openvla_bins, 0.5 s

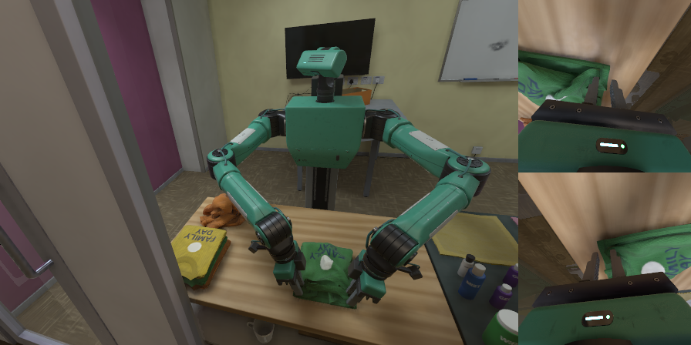R 112 321 687, 37 85 37, 27 -48 84, 22. L 246 328 645, -23 81 54, -28 47 -84, 22. Base. Camera 1458, -7 -88 -48

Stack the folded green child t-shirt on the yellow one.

124 91 110 128 129 128 59 126 91 109 128 129 127 60 128 128 128
